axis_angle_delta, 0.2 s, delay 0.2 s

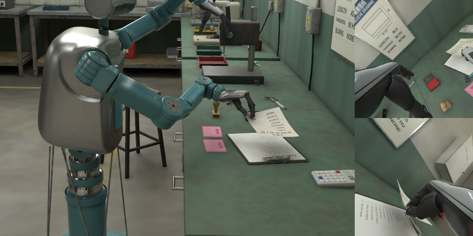R 662 -43 110, 55 -29 -78, 69 -36 63, 0, tips 15 38 125, 22 49 125, 5 48 125. L 525 255 381, 0 0 -100, -100 0 0, 96, tips 15 12 123, 21 -106 124, 4 -106 125. Camera 374 -1931 705, 0 95 -31, 100 0 2

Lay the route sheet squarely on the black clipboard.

right position: -0.9 0.5 -5.9; rotation: -0.38 -0.92 0.11 3.8; thumb: 0.1 1.4 -0.5; index: -0.2 -0.9 -0.4; middle: 0.0 -0.4 -0.2
left position: 0.0 0.0 0.0
